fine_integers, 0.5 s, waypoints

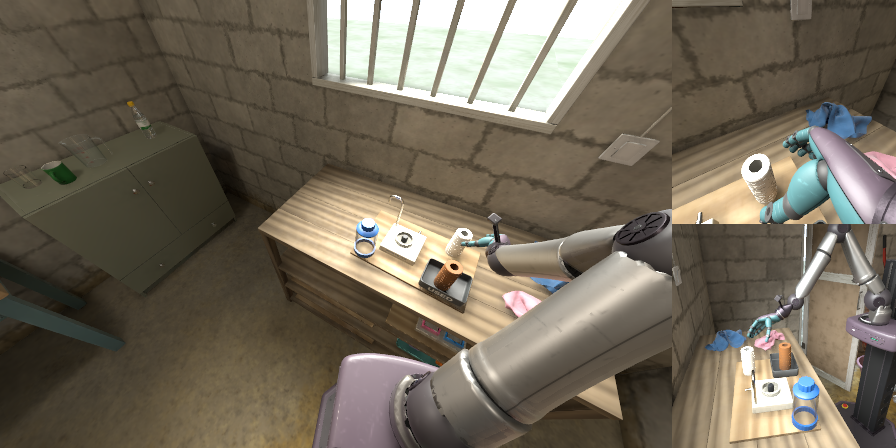R 577 -219 176, 58 29 -76, 45 -89 0, 88, tips 15 -4 124, 21 98 126, 4 99 126, -13 99 122, -27 96 106. Base. Camera 19 168 796, 65 13 -75, 20 -98 0
57652,-21885,17616,-27272,-6491,-10140,8793,1533,-445,12440,2085,9838,12571,411,9857,12584,-1266,9895,12170,-2721,9649,10630,0,0,0

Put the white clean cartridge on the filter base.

58881,-22826,17384,-27213,-6382,-10295,8806,1529,-537,12457,2129,9875,12517,415,9912,12531,-1259,9845,12129,-2770,9893,10508,-1,-2,0
